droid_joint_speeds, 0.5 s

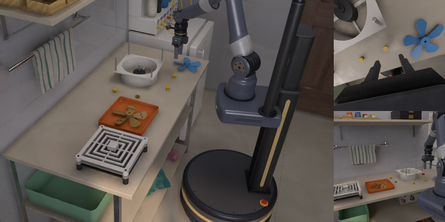R joints 38 31 94 1 56 -19, 393 -254 145, 0 2 -100, -34 -94 -2, 54. Torso joints 501. Base. Camera 402 1614 1087, 1 -81 -58, -100 -6 7

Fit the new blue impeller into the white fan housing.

[0.48, 0.27, -0.22, 0.00, -0.05, -0.17, 0.51, 0.000, 0.000, 0.000, 0.000]
